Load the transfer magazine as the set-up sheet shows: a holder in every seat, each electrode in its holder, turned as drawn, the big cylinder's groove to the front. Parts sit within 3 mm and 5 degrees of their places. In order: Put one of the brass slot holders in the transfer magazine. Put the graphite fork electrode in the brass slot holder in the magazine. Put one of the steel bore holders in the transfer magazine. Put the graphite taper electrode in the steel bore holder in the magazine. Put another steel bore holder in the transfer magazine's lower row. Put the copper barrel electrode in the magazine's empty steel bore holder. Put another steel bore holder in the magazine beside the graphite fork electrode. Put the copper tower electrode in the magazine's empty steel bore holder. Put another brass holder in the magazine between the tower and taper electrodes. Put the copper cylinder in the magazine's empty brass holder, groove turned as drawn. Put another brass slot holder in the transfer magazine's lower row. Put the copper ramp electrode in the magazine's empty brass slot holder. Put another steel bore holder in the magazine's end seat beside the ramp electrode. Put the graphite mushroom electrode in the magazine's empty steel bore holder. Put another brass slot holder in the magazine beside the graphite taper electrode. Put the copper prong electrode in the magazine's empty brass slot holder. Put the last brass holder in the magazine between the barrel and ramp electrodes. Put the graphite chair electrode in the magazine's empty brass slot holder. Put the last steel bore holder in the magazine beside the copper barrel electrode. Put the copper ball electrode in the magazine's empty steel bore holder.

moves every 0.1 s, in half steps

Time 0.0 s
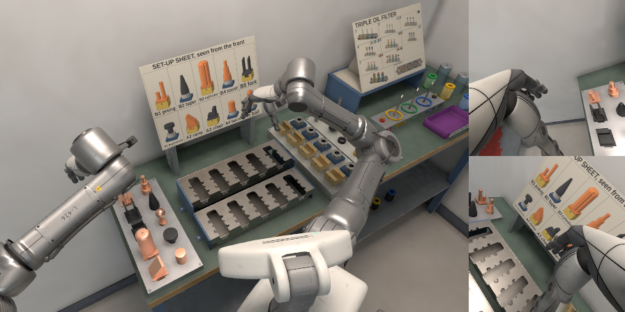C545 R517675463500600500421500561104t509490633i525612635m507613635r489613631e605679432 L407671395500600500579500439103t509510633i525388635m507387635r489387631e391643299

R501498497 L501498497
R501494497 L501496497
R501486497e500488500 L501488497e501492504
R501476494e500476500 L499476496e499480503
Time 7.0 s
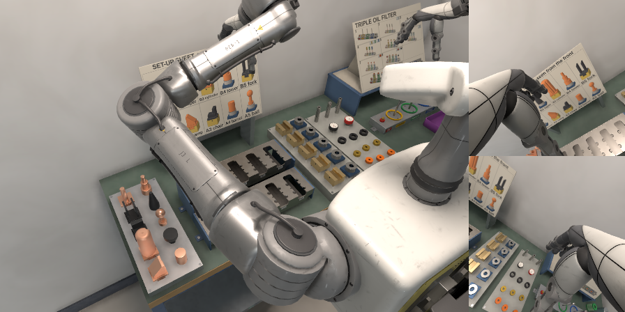C545 R630621481500600499450500587104t509490633i525612635m507613635r489613631e699625418 L502617460500600500550500413103t509510633i525388635m506387635r488394632e454606386

Lr500562458
Lr501541445
Lr502513460
hold
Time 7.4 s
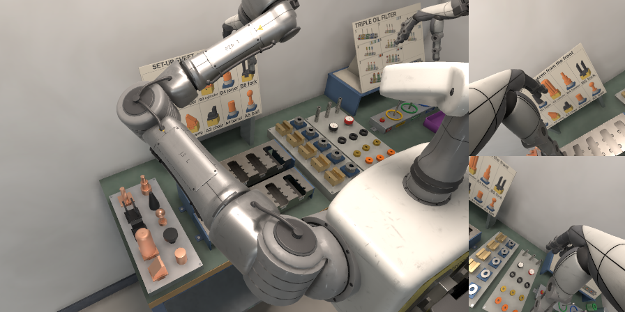C545 R630621481500600500450500587104t509490633i525612635m507613635r489613631e699625418 L502616460500600500550500413103t509510633i526388635m506387635r489457577e454606386

Lr500500494
Lr500500498
Rr500498500
Rr499479500
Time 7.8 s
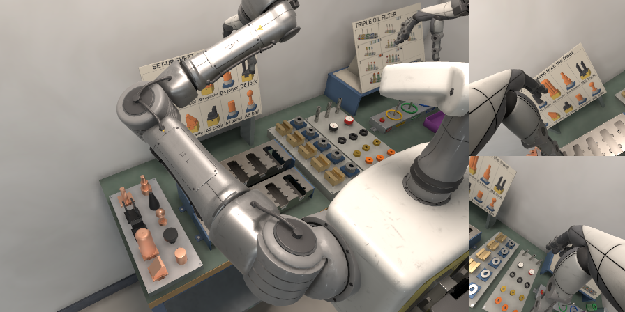C545 R630621481500600499450500587104t509490633i525612635m507613635r489611631e699625418 L502617460500600500550500413103t509510633i526388635m507387635r489457572e454606386

Ri501500500r499445485
Rr500439458
Rr501460444
Rr502487459
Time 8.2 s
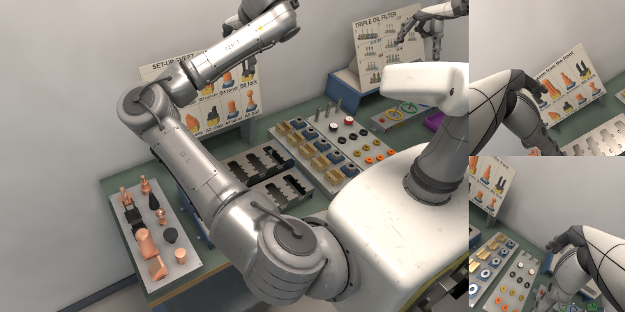C545 R630621481500600500450500587104t509490633i526612635m507613635r488544581e699625418 L502617460500600500550500413103t509510633i526388635m507387635r489457572e454606386

hold
hold
R488510500500496500500t501504501i500498501m500498500r500500499 L486512490500504500500t501496501i500502501m500502500e484500486
R477524508502492499500t501507501i500494501m500495500 L470526484500510500500t501493501i500506501m500505500e461496466
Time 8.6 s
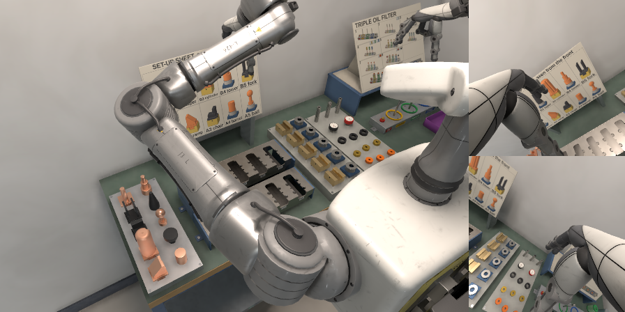C545 R629623482500600499449501586102t509493634i526611635m507611635r489543572e699625419 L501618460500600500548500413102t509507634i526389635m506389635r489457572e452606385

R458544516502482496500t501509500i500491500m500492500 L450546475500520500500t501491500i500509500m500508500e437494440
R445556522504472495500t502510500i500492499m500490500 L434558469502528499500t502490500i500508499m500510500e426518426
R437568524505466497500t502510500m500490500 L424570464501534497500t502490500m500511500e423550419
R435574528505464497500t501505500i500495499m500489500 L424574464501538497500t502490500i500505499m500511500e431570419
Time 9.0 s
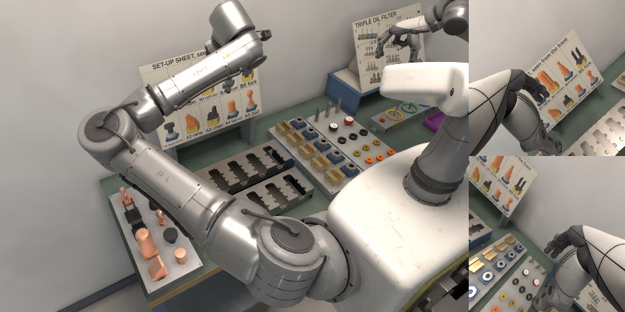C545 R618635487503600502433501574078t511505634i526600635m506599635r489543572e698624421 L487631454500600500530500405077t511495634i526400635m506402635r489457572e438609371

R434576531505462497500t501505500i500495500m500495500e479506530 L424576464499540498500t502490500i500507500m500510500e442578421
R434576531508460497500t501504500i500494500m500495500 L424576464500540500500t502490500i500510500m500510500
R434578531509460499500t500503500i500498500m500498500 L423578462500538500500t501497500i500510500m500510500
R434576531509462499500t500510500i500495500m500494499r500500498 L421574463502538499500t500497500i500505500m500505500
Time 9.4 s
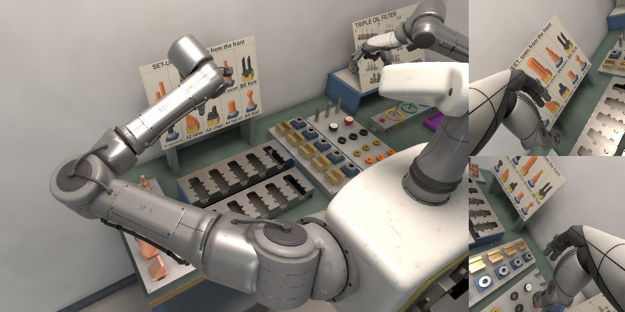C545 R605651494505600506415501553068t512510634i526594635m506593635r489543571e693626428 L472647447499600500502500400056t513485634i526412635m506415635r489457572e427623353

R432578527507462500500t500501500i500499500m500499500r500500499 L421576463499538498500t500497500i500505500m500503500
R430576529507462500500i500499500r500500501 L421576463499538498500i500505500
R431576530509460499500r500500501 L421576463500538500500i500502500m500502500
R432576532509460499500 L423576462502538499500t500492499i500504500m500505499r500500498
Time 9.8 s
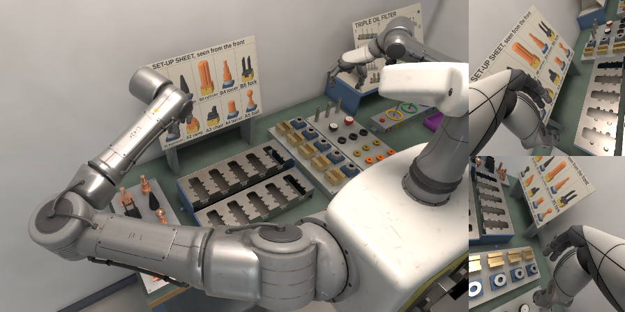C545 R591667501504599512404501528066t512510634i526592635m506592635r489543571e682638437 L456662440500600500475500403049t513482634i526416635m506417635r489457571e421631336

R433576529509462499500t500499500 L424574464502538499500t500499500i500501500m500501500r500499500
R433578529509462499500 L424574464500538500500m500499500r500500501
R433576529509462499500 L422574465500538500500r500500501
R434576531508460502500 L422576465500540500500
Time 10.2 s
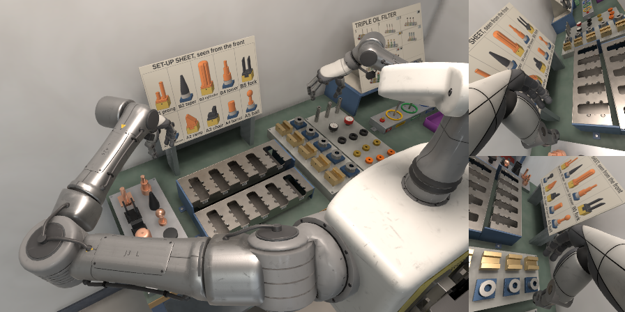C545 R577683508501598518400501501066t512510634i526592635m506592635r489543571e669649445 L440678433500600500449501414047t513481634i526417635m506417635r489457572e420636326

R434576531508462502500 L422576465500540500500
R434578531508462502500 L424574464498538501500
R436576530508462502500 L424574464498538501500
R436576530508462502500 L425574465500540500500
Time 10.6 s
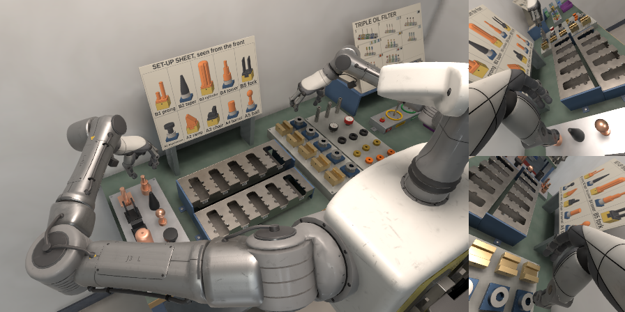C545 R564699515494598521403500474066t512510634i526592635m506592635r489543571e653657450 L424694426501600500428500431048t513481634i526417635m506417635r489457572e421641325

R436576530509462503500 L427578464500538500500
R440578529508464505500 L431578466499536503500
R447578525507472503500 L441582472499526503500
R458574520506482501500 L455580479499516503500
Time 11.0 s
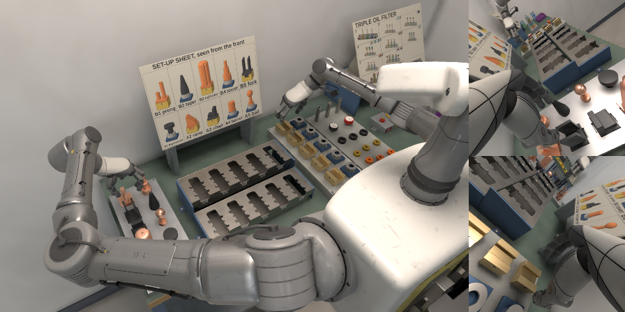C545 R551716521487596523412499453066t512510634i526592635m506592635r489543571e634662454 L411711420501600500414501448048t513481634i526417635m506417635r489457572e424648331

R474560512503490501500 L477570486499508503500
R491544504 L494550494e513518532
R499522498 L503524498
L503506498
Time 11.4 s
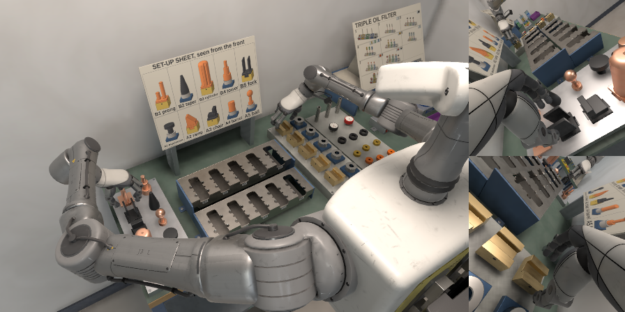C545 R549724522486596523413499450066t512510634i526592635m506592635r489543571e625665455 L409720419501600500413501450048t513481634i526417635m506417635r489457572e426652335

hold
hold
hold
hold
R503496498 L503494498
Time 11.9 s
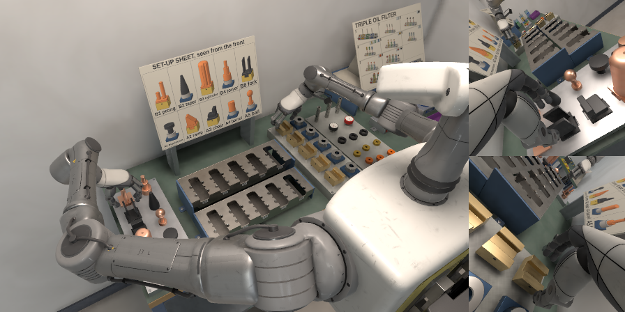C545 R548724522486596523413500450066t512510634i526592635m506592635r489543571e625665454 L409721419500600500413500450048t513481634i526417635m506417635r489457572e426652335

R505496497 L506494498
hold
hold
hold
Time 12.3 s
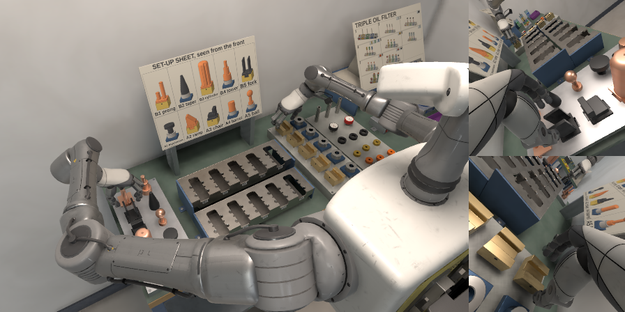C545 R549724522486596523413500450066t512510634i526592635m506592635r489543571e626665454 L409720419500600500413500450048t513481634i526417635m506417635r489457572e426652335

R501512497t500502500i500498500m500498500
R501528497502500499500t500503500
R501534497t500508500i500496500m500496500r500500498
R501528497t500501500i500499500m500499500r499500500
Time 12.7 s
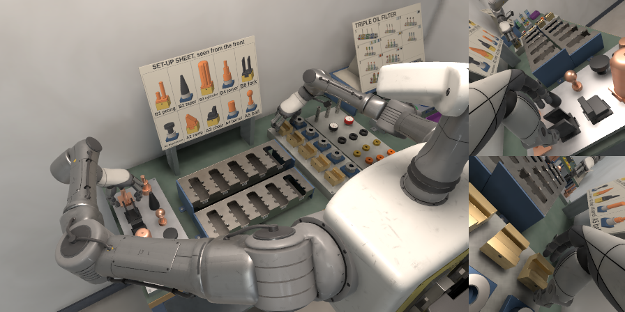C545 R549729522487596524413500450060t512513634i526590635m506590635r489543571e624666454 L409720419500600500413500450048t513481634i526417635m506417635r489457572e426652335

R501516497r500500501
Rr500500501
R503498498
hold
hold
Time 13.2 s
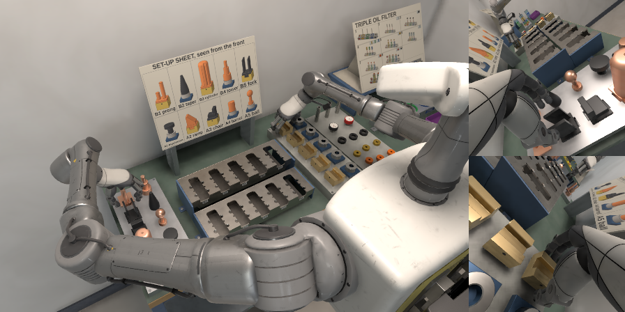C545 R549731522487596524413500450061t512512634i526590635m506589635r489543571e623667453 L409720419500600500413500450048t513481634i526417635m506417635r489457572e426652335

hold
Rt501503500i500496500m500497500
R501496497t501505500i500495500m500495500
Ri500495500m500495500
Rt501504500i500495500m500495500
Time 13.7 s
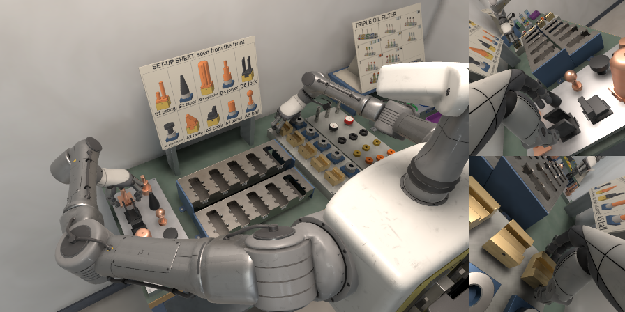C545 R549731522487596524413500450052t513517634i526584635m506584635r489543571e623667453 L409720419500600500413500450048t513481634i526417635m506417635r489457572e426652335

R503496498t501504500i500495500m500495500
Rt500499500i500499500m500498500
Rt501510499i499495500m500495499r500500499
Rt502523496i499490499m500490497r500500497
Rt503532492i499485497m500485495r500500497
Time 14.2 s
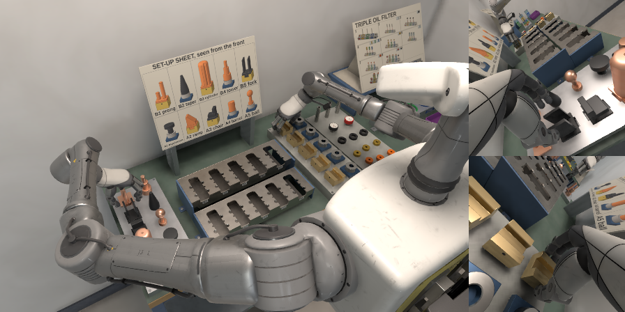C545 R549731522487596524413500450047t513519634i525582636m507583635r489544569e623667453 L409720419500600500413500450048t513481634i526417635m506417635r489457572e426652335

R501494497t502530492i499485497r500500497
R501478497t503531492i498482496m500482495r500500497
R502456496t503531491r500500497 L502496496
R501426494t503531491m499483495r500500497
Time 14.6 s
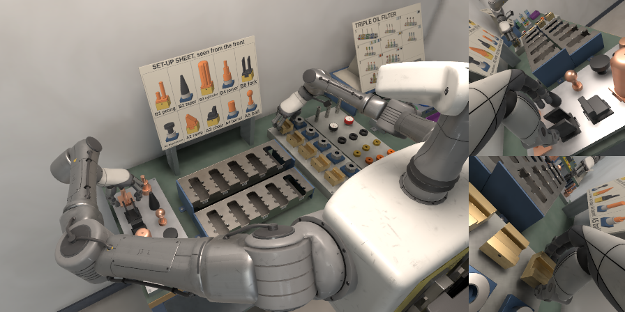C545 R549726522487596524413500450046t513520634i526582635m507582635r489544566e624666454 L409720420500600500413500450048t513481634i526417635m506417635r489457572e426652335

R498408487t503532491r500501497 L502496496500500500500
R492406465t503532492r500501497
R485420440t503532492r500501497
R478436414t503532491r500501498
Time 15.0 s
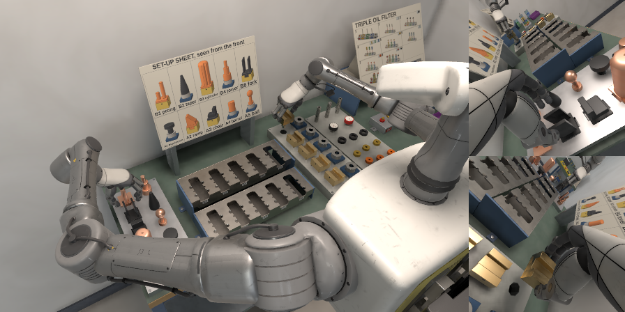C545 R547710514487596525413501450046t513519634i525582635m507582635r489545562e633663454 L409720419500600500413500450048t513481634i526417635m506417635r489457572e426652335

R472444401t503532491
R470452395t503532491r500502499
R468460392t503532491
R469472389t502532491
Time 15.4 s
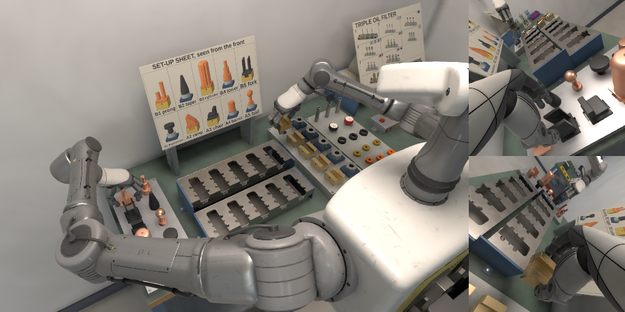C545 R540701493487596525413501451046t513519634i525582635m507582635r489547560e640665451 L409720419500600500413500450048t513481634i526417635m506417635r489457572e426652335

R469482389t502532491
R471498400t502532491
R475514418t502532491
R485540448498498501500t502532491
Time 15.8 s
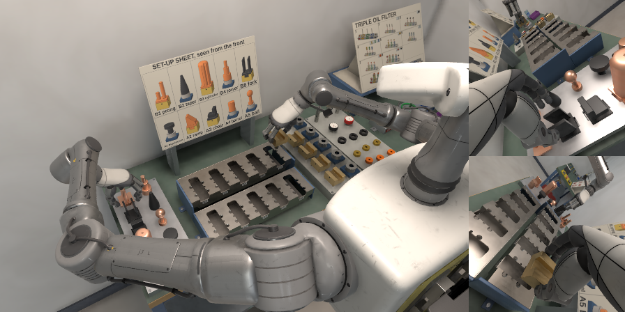C545 R535703475487596525413501450046t513520634i525582635m507582635r489547560e642670448 L409720419500600500413500450048t513481634i526417635m506417635r489457572e426652335

R495558474t502532491
R501562490t502532491
R503548498t502532491
R503524498t502532491
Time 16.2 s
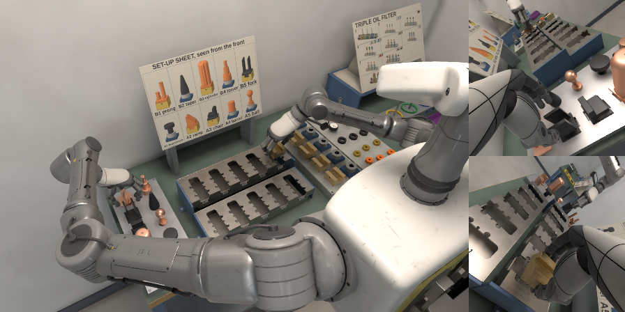C545 R534715473486596524414500450046t513520634i525582635m507582635r489547560e642676444 L409720420500600500413500450048t513481634i526417635m506417635r489457572e426652335

R502504496t502532491
Rt502532491
Rt502532491
Rt502532491 L503500498t500498500i500501500m500501500
R501496497499502498500t502532491 L503508498t500497500
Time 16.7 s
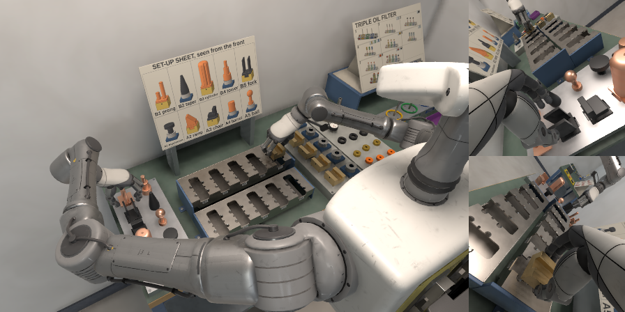C545 R534715473486596524414500450046t513520634i525582635m507582635r489547560e642677444 L409720419500600500413500450047t513481634i526417635m506417635r489457572e426652335

R498500497498502497500t502532491i499483496 L503518498t501492499i500504500m500503499r500500498
R498506497t502532491 L503528498t500499500i500500501m501500500r500500499
R501510497t502532491 L503534498t500496500i500502500m500502500
R503508498t502532492 L502530496t499503501i500500499m500500501r500500501
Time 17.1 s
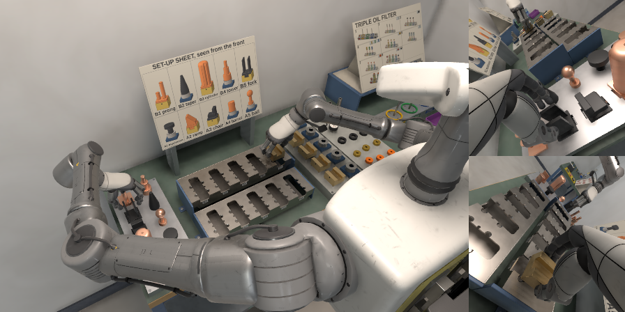C545 R534717473488597523413501450046t513519634i526581635m507582635r489547560e640677443 L409726420501600500413500450041t514477634i526419636m507419635r489457570e428654337

R503506498t502532491 L502520496i500500499
Rt502532491 L503508498i500499500
Rt502532491i498484497 Lt500501500
Rt502532491
Rt502532491
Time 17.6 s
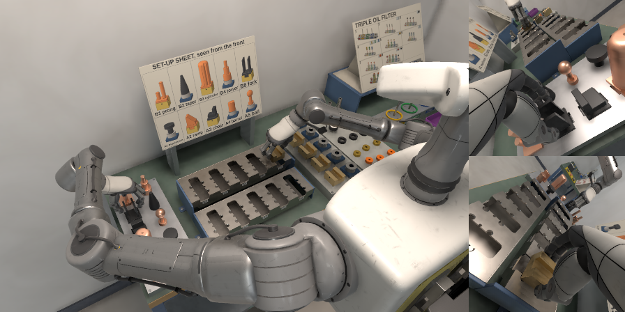C545 R534719473488597523413501450046t513519634i526582635m507582635r489547560e641678443 L409729419500600500413500450043t514479634i526419635m507419636r489457571e428656338

Rt502532491
Rt502532491
Rt502532491 L502496496
Rt502532491
Rt502532491
Rt502532491
Rt502532491
Rt502532491
R502498499t501517497i499492499m500491498 Lt501495500i500503500m500504500
Rt500499500i500499500m500499500 L503496498t501494500i500504500m500505500
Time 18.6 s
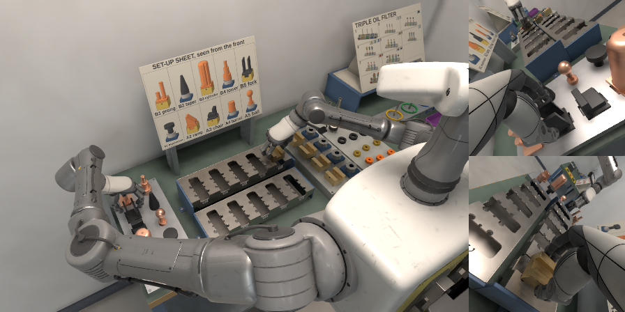C545 R534719473488597523413501450047t513519634i526582636m507582635r489547560e641678443 L409729419500600500413500450041t514478635i526420635m507420636r489457571e428656338

R503496498i500501500m500501500 Lt501494500i500504500m500506500
Lt501495500i500504500m500506500
Rt500501500i500501500m500501500 Lt501495500i500504500m500506500
Rt500499500i500501500m500501500 L503496498t500500499i500504500m500500499
